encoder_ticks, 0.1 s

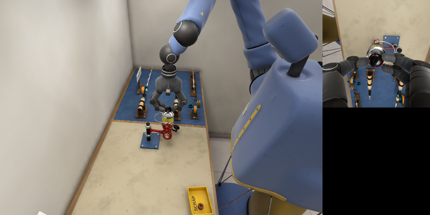R joints 153 13 -123 130 -39 38 -164, 494 30 221, 0 0 -100, 99 16 0, 28, tips 0 -28 159, 15 22 161, -15 23 161. Torso joints 513. Camera 327 718 781, 22 -76 -61, -96 -28 0
3784,2201,643,3522,1603,2479,183,28,0,-28,159,15,22,161,-15,23,161,513

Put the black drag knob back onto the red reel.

3777,2198,642,3525,1604,2469,186,13,0,-15,152,15,11,156,-15,13,156,513
